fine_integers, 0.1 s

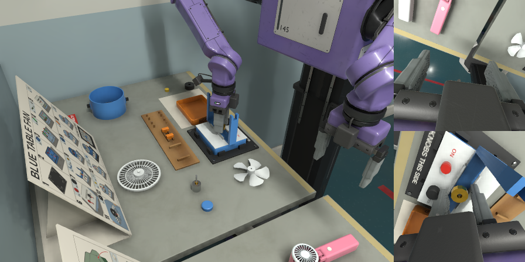R 370 -66 64, 0 0 -100, 88 48 0, 38. L 410 334 207, 0 0 -100, 0 -100 0, 94. Base. Camera 945 518 668, -50 -61 -61, -77 63 0
37005,-6583,6386,15997,26996,-25,3796,40994,33430,20685,-31409,-50,44,9400,0,0,0

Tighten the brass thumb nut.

37045,-6585,6380,7004,30584,-85,3796,41006,33439,20681,-31406,-51,43,9400,-12,0,2
